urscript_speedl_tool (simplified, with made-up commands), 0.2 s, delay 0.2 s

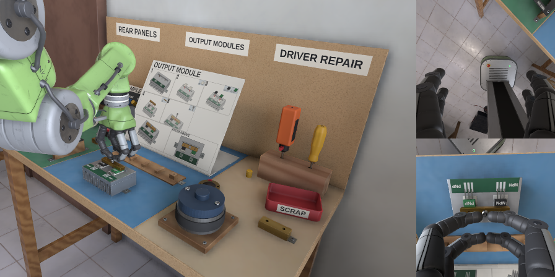R -209 365 704, 0 100 0, -81 0 59, 6, tips 18 -11 131, 18 11 131, -18 8 130, -18 -8 130. L -607 203 621, 0 100 0, 100 0 4, 126, tips 18 74 147, 18 -74 147, -18 -74 147, -18 74 147. Base. Camera 1227, 3 38 93, 100 -9 0

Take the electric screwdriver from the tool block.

right: speedl(in_tool([-0.030, -0.037, -0.161, -0.02, -0.03, 0.00]), a=5)
right: rq_move(188)
right: set_thumb([0.000, -0.056, 0.000])
right: set_index([0.000, 0.058, -0.004])
right: set_middle([0.000, 0.058, 0.000])
right: set_ring([0.000, -0.058, 0.000])
left: speedl(in_tool([0.000, 0.000, 0.000, 0.00, 0.00, 0.00]), a=5)
left: rq_move(0)
left: set_thumb([0.000, 0.000, 0.000])
left: set_index([0.000, 0.000, 0.000])
left: set_middle([0.000, 0.000, 0.000])
left: set_ring([0.000, 0.000, 0.000])
set_base([0.000, 0.000, 0.00])
